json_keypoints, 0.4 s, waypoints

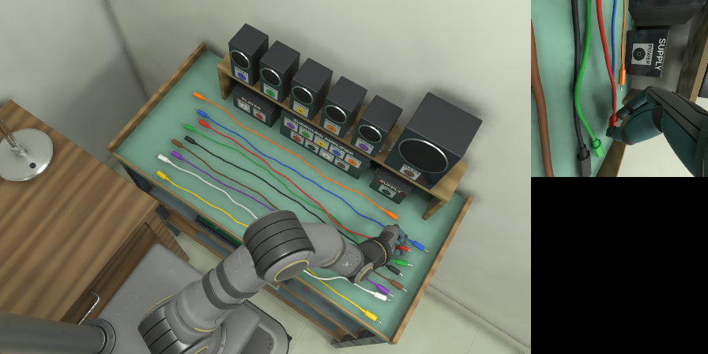R 503 -291 18, 21 -66 -72, 97 26 5, 1, tips 12 29 105, 15 49 106, 6 37 53. Base. Camera 111 -148 1062, 32 21 -92, 56 -83 0
{"arm": {"points": [478.0, -211.8, 104.9, 493.1, -293.8, 18.0, 513.6, -288.3, 19.0], "thumb": [11.8, 29.0, 104.7], "index": [14.7, 48.6, 106.2], "middle": [5.7, 37.4, 52.7]}, "base": [0.0, 0.0, 0.000]}

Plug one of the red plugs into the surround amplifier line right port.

{"arm": {"points": [481.7, -211.3, 99.0, 495.2, -294.2, 12.7, 514.6, -289.6, 13.7], "thumb": [12.8, 37.0, 102.7], "index": [14.3, 40.6, 103.1], "middle": [5.6, 37.4, 53.4]}, "base": [0.0, -0.2, 0.000]}
